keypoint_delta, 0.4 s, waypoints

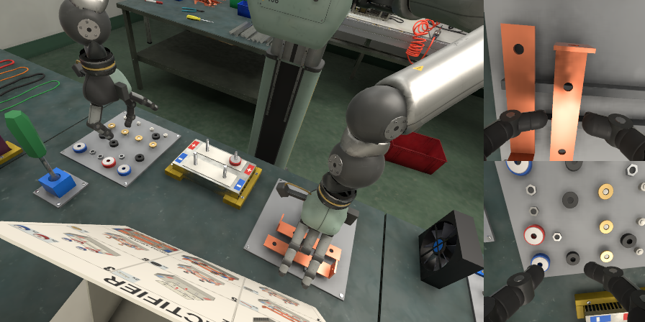R -250 409 473, 0 100 0, 47 0 88, 38, tips 0 -29 145, 23 102 129, 0 27 147, -23 102 129. L 201 481 256, 0 100 0, 43 0 90, 30, tips 0 25 129, 23 -102 129, 0 -22 131, -23 -103 129. Base. Camera 517, 9 72 69, 99 -12 0

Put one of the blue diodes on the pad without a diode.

R407513508495500498504500503t500500500i500500500m500500500r500500500 L499500500503500504500500496t500500500i500500500m500500500r500500500 B500500500
